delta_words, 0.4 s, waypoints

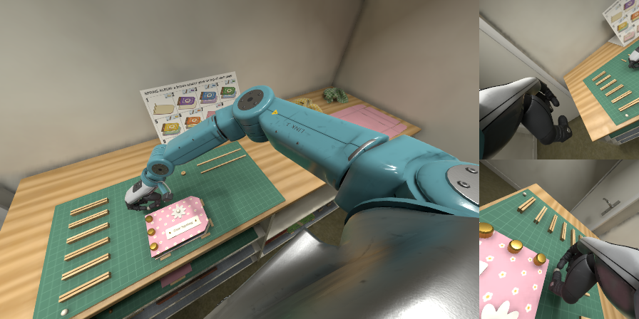R -304 531 271, 0 100 0, -97 0 -23, 1, tips 18 35 106, 18 57 108, 7 44 68. L -515 164 -88, 0 100 0, 60 0 -80, 13, tips 17 -27 107, 17 -67 108, 6 -44 74. Base. Head -37 47. Camera 570, 0 73 68, 100 0 0

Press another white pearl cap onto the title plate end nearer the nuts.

R right 43 up 33 near 37 cw 7 tipright 1 close 1t500506497i501495497m500500497 L right 0 close 1t500500500i501500500m500500500 B500500500
